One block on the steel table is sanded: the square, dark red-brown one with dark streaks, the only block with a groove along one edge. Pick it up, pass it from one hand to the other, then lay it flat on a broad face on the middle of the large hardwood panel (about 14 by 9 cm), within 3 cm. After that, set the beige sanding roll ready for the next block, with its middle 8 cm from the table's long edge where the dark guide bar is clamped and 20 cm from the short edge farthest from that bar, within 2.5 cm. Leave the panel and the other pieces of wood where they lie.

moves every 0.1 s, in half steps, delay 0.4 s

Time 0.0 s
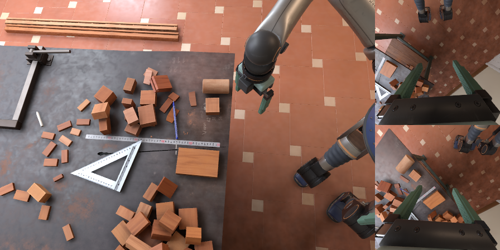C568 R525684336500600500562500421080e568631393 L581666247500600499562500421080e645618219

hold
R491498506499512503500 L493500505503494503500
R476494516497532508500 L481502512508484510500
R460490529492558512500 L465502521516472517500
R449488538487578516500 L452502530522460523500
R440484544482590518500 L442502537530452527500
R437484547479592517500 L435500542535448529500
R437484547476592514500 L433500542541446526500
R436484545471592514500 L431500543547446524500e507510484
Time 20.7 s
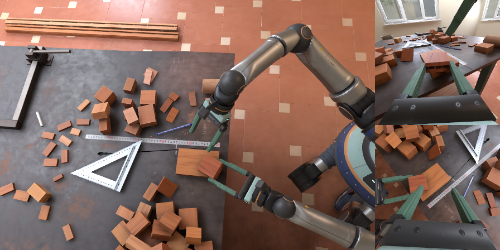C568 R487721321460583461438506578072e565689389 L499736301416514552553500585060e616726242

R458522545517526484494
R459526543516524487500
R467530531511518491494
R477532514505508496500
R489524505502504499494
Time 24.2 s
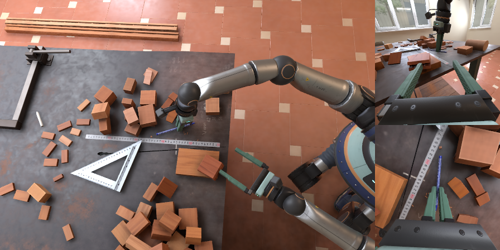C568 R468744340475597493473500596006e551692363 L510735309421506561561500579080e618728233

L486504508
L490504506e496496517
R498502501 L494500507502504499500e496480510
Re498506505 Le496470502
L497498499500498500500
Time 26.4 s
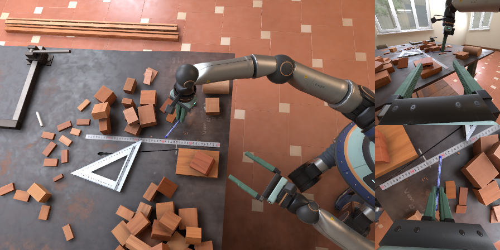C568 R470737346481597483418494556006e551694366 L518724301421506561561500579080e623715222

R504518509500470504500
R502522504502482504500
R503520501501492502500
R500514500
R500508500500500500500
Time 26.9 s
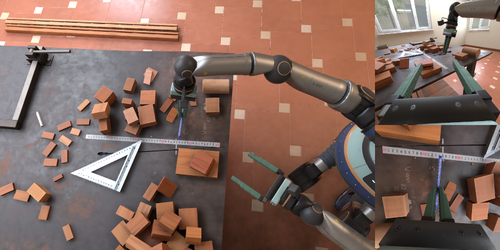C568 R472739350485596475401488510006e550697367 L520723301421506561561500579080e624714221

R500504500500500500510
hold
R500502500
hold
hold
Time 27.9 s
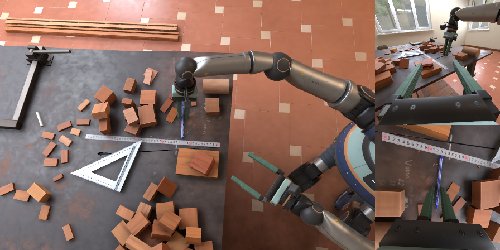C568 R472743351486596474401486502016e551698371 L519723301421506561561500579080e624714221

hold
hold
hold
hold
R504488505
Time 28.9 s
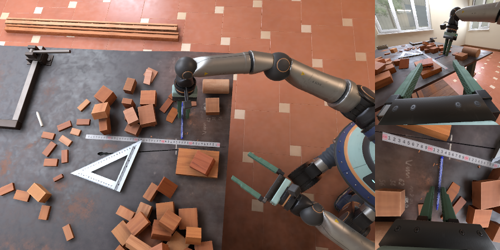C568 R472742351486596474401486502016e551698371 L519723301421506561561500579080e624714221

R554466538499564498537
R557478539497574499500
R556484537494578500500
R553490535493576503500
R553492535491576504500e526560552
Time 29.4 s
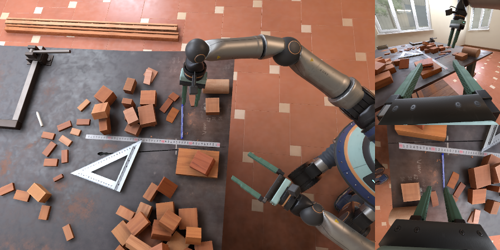C568 R481728358482596478403487522036e559692382 L519723301421506561561500579080e624714221

R553492535487576505500
R538496525491556504500
R521498513494532502500
R515500509498518501500
R512500508498514501500
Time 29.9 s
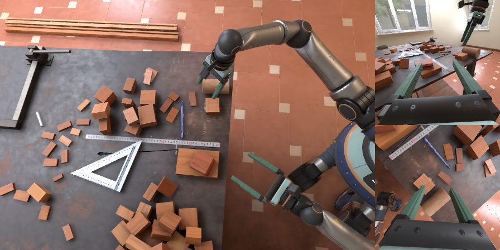C568 R496724367468594490440488579064e570702402 L519723301421506561561500579080e624714221

R509498507496514502500
R509500507496514502500
R509500507496514502500
R511498506499514503500
R512498508499514503500e502508506
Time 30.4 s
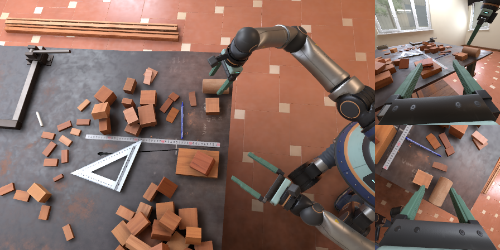C568 R502723371462593496470492595064e570714405 L519723301421506561561500579080e624714221

R510500509496516502500e512498513
R513500510495522504500e533478523
R518502512493526505500e552466533
R521504515493528505500e556466531 L500500500
R512508513493522503500e543474521
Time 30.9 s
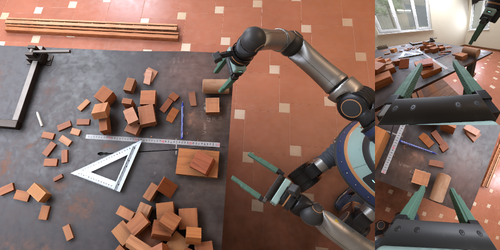C568 R505723373460592499482494598064e569718405 L519723301421506561561500579080e624714221

R505512507496514502500e529482512
R502508504498506501500
hold
hold
R493518499500500500497
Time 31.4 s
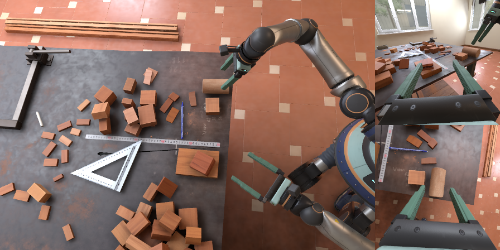C568 R509724376457590503505500600064e582709412 L519723301421506561561500579080e624714221

R485536500
R479546502
R477550501
R478546500
R483536500
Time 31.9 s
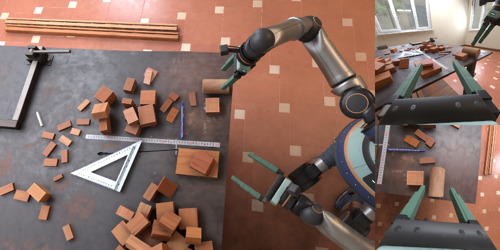C568 R508726376456590503507500600062e583709412 L519723301421506561561500579080e624714221

R487526501
R492518501
hold
R498502501
hold
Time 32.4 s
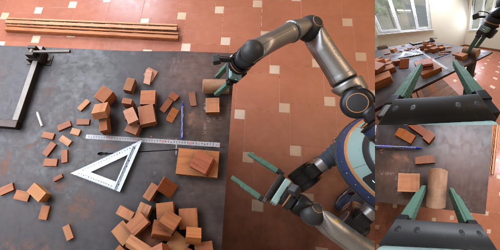C568 R503738377456590503507500600061e584710413 L519723301421506561561500579080e624714221

R500500500500500500460
R500500500500500500460
R500500500500500500460
R498500501500500500490
R500500500500500500490
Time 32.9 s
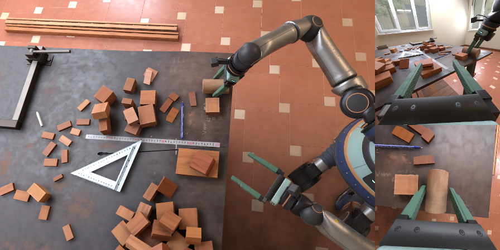C568 R502740377456590503507500600061e584710413 L519723301421506561561500579080e624714221

R500500500500500500490
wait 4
R498480501
R491460506
R467452524
R441456546501500502500
R427470558
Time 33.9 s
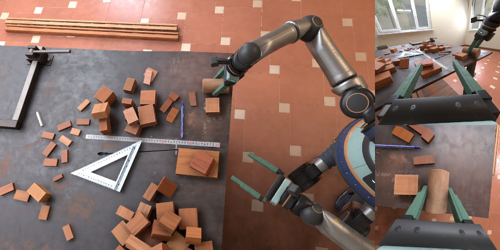C568 R502740377456590503507500600051e584710413 L519723301421506561561500579080e624714221

R427488560e407578432 Le501500502
R432506556500500500500e419558429
R433502549e435520431 Le500502500
R443508541
R449510538503502501500
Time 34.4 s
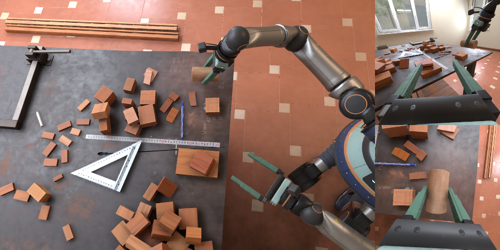C568 R489730387457590503507500600051e566722403 L519723301421506561561500579080e624714221

R457518533
R469524525
R481526516
R490524506
R497520503
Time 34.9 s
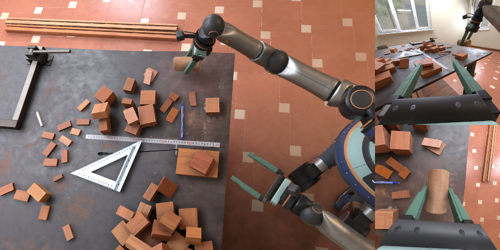C568 R475732398457590502506501600051e555723390 L519723301421506561561500579080e624714221

R499512503
R500506500
R500502500500500500529
R500504500
hold
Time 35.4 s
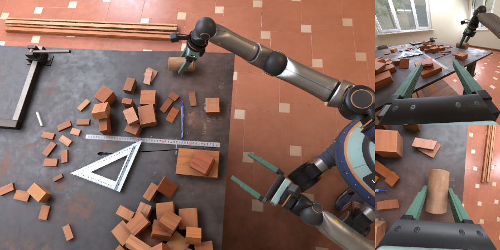C568 R470740401457590503507500600051e555724390 L519723301421506561561500579080e624714221

hold
hold
hold
hold
hold
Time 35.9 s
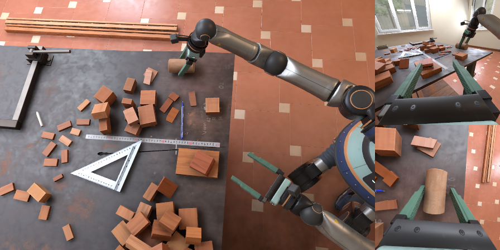C568 R470741401457590503507500600074e556725390 L519723301421506561561500579080e624714221

R508484499
R517468500
R528446499
R533434497e504476500
R535430496e505468502
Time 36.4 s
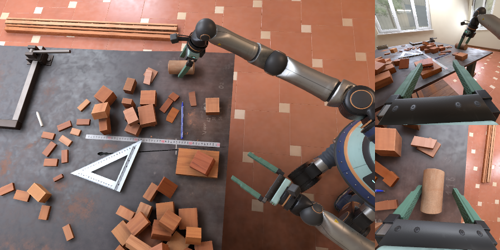C568 R470741402457590503507500600080e556725390 L519723301421506561561500579080e624714221

R533436497e505468502
R524452496e502474499
R514468498
R506484500
hold
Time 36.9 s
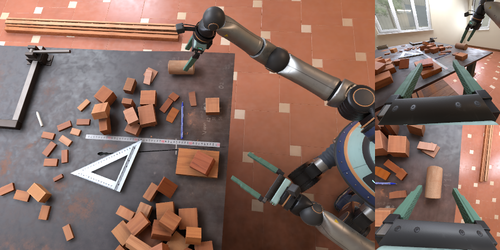C568 R478724401456590503507500600080e556718391 L519723301421506561561500579080e624714221

hold
hold
R500500500
hold
hold
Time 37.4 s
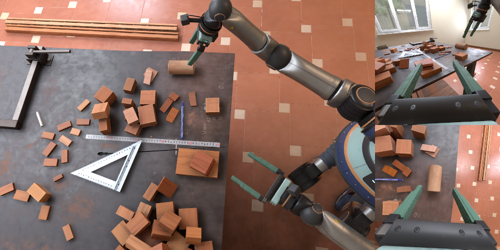C568 R481718401456590503507500600080e556715390 L519723301421506561561500579080e624714221

hold
hold
hold
hold
hold
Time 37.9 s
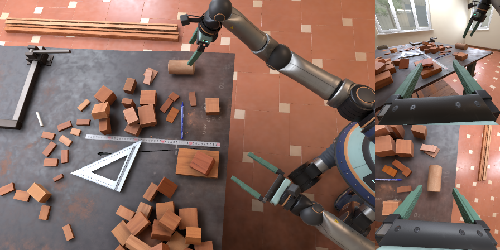C568 R481718401456590503507500600080e556715390 L519723301421506561561500579080e624714221

hold
hold
hold
hold
hold
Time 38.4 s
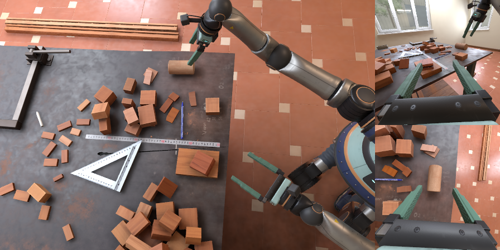C568 R481718401456590503507500600080e556715390 L519723301421506561561500579080e624714221

done
